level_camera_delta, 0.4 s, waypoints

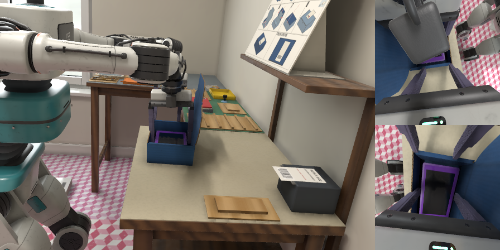R -21 387 985, 6 100 1, 100 -6 3, 112. L -45 350 1103, 1 96 -29, -100 0 -3, 76. Base. Camera 424, 3 32 95, 100 -9 0

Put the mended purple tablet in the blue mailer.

R501488501500500500501 L499514501502500500500
